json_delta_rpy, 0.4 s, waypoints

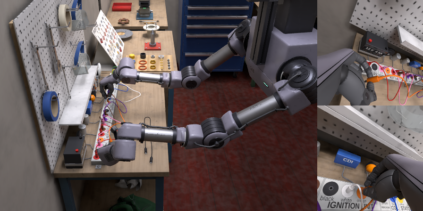R 672 -460 67, 6 0 -100, 85 -53 5, 1, tips 15 38 125, 21 54 125, 5 54 126, -11 41 62, -27 38 56. L 674 0 119, -29 -86 -42, -86 5 51, 1, tips 15 -34 108, 22 -56 109, 5 -45 63, -12 -43 56, -28 -40 51. Base. Camera 682 1027 1000, -16 -81 -56, -98 19 0

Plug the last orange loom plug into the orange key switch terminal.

{"right": {"position": {"x": -3.9, "y": 2.9, "z": -12.2}, "rotation": {"roll": 0.1, "pitch": 0.2, "yaw": 0.0}, "grip": 0.00, "thumb": {"thumb_x": 0.7, "thumb_y": 9.3, "thumb_z": -2.7}, "index": {"index_x": 0.0, "index_y": -2.6, "index_z": -0.9}, "middle": {"middle_x": 0.0, "middle_y": -5.8, "middle_z": -2.5}, "ring": {"ring_x": 0.1, "ring_y": -0.4, "ring_z": 0.0}, "little": {"little_x": 0.2, "little_y": -0.4, "little_z": 0.3}}, "left": {"position": {"x": -0.5, "y": 0.4, "z": -0.1}, "grip": 0.00, "thumb": {"thumb_x": 1.6, "thumb_y": -6.4, "thumb_z": -3.2}, "index": {"index_x": 0.0, "index_y": 5.4, "index_z": -3.0}, "middle": {"middle_x": 0.0, "middle_y": 0.5, "middle_z": 0.6}, "ring": {"ring_x": 0.1, "ring_y": -0.1, "ring_z": 0.0}, "little": {"little_x": 0.2, "little_y": -0.1, "little_z": -0.1}}}
